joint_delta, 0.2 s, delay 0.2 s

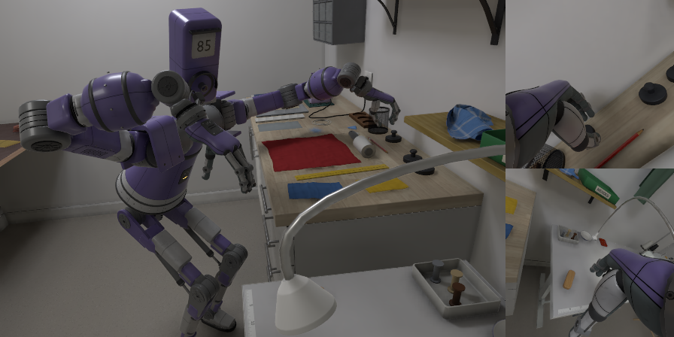R joints 42 118 21 119 106 -68 38, 456 -303 1044, 0 0 -100, 100 0 0, 96, tips 15 -12 123, 21 106 124, 4 106 125, -13 107 122. L joints 130 64 -73 84 57 -78 44, 644 446 967, 14 8 -99, -88 -45 -16, 30, tips 15 -25 124, 21 -70 125, 4 -72 125, -12 -73 122. Torso joints 257. Base. Camera 872 -857 1368, -49 78 -40, 86 50 -8

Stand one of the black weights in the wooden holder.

R499500500500500500500500 L465491510371459578470506t500504500i500498500m500500500r500499500
